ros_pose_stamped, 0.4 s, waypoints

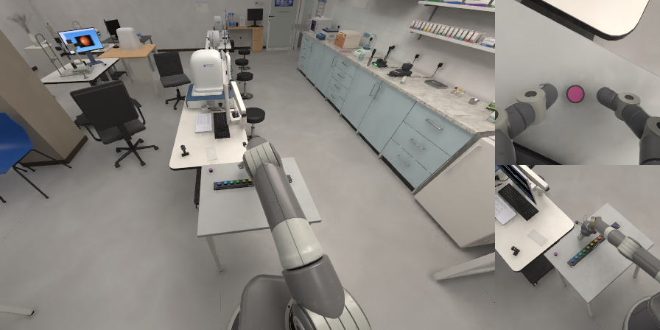R 847 226 55, 41 24 -88, 59 -81 5, 42, tips 0 -34 176, 30 125 157, 0 32 178, -30 125 157. Camera 21 163 897, 70 5 -72, 8 -100 0
pose: {position: {x: 0.8471, y: 0.2264, z: 0.0546}, orientation: {x: -0.921, y: -0.304, z: -0.237, w: 0.053}}
gripper: {position: 0.0424}
thumb: {thumb_x: 0.0000, thumb_y: -0.0341, thumb_z: 0.1756}
index: {index_x: 0.0303, index_y: 0.1247, index_z: 0.1570}
middle: {middle_x: 0.0000, middle_y: 0.0317, middle_z: 0.1779}
ring: {ring_x: -0.0303, ring_y: 0.1246, ring_z: 0.1567}

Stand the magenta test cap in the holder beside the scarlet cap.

pose: {position: {x: 0.8471, y: 0.2256, z: 0.0346}, orientation: {x: -0.921, y: -0.304, z: -0.237, w: 0.053}}
gripper: {position: 0.0293}
thumb: {thumb_x: 0.0000, thumb_y: -0.0273, thumb_z: 0.1755}
index: {index_x: 0.0303, index_y: 0.1252, index_z: 0.1569}
middle: {middle_x: 0.0000, middle_y: 0.0245, middle_z: 0.1778}
ring: {ring_x: -0.0303, ring_y: 0.1246, ring_z: 0.1575}
